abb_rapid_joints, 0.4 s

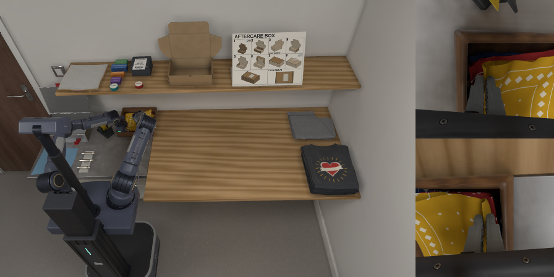R joints 10 56 17 77 -55 37 -55, 655 -190 852, 37 4 -93, -93 1 -37, 4. L joints -4 78 43 60 -83 61 -30, 655 -42 849, 36 -4 -93, 93 0 36, 3. Torso joints 517. Base. Camera -841 -710 2449, 66 3 -75, 1 -100 -3
T_ROB_R: MoveAbsJ [10.0,55.5,17.1,77.0,-54.7,36.8,-55.1], vmax, fine, tool0;
T_ROB_R: g_MoveTo 3.9;
T_ROB_L: MoveAbsJ [-3.5,77.8,43.2,60.3,-83.3,60.7,-30.4], vmax, fine, tool0;
T_ROB_L: g_MoveTo 2.8;
Set_torso [517.0];
Set_base [0.0,0.0,0.0];

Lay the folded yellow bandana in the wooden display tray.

T_ROB_R: MoveAbsJ [10.1,55.7,17.7,76.3,-54.0,38.0,-56.0], vmax, fine, tool0;
T_ROB_R: g_MoveTo 18.9;
T_ROB_L: MoveAbsJ [-3.7,77.9,43.3,60.1,-83.0,61.0,-30.5], vmax, fine, tool0;
T_ROB_L: g_MoveTo 12.8;
Set_base [-0.1,0.1,0.0];
